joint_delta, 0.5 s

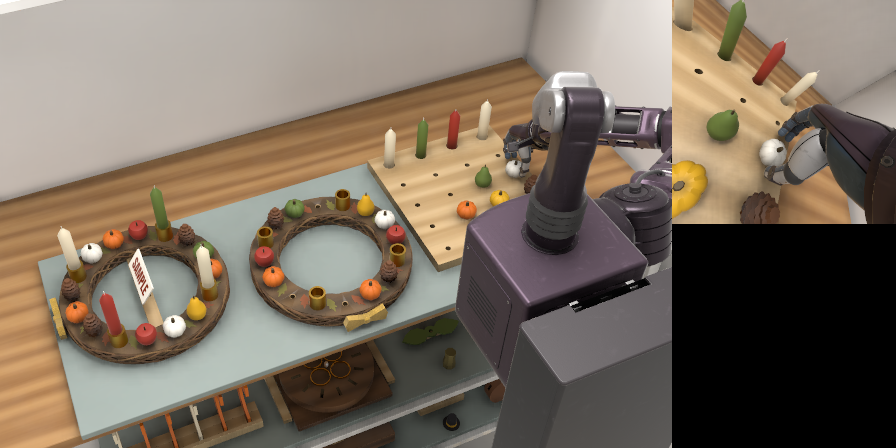R joints 70 67 -91 104 -138 53 -114, 518 -304 925, 0 1 -100, 99 -17 0, 44, tips 12 11 104, 20 67 105, 5 67 106, -8 33 55, -18 33 50. Torso joints 721. Base. Camera -514 516 2074, 64 -27 -72, -40 -92 -1

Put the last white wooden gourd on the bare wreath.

R488493498491485490510501t500500500i500501500m500501500r500500500l500500500 B500500500
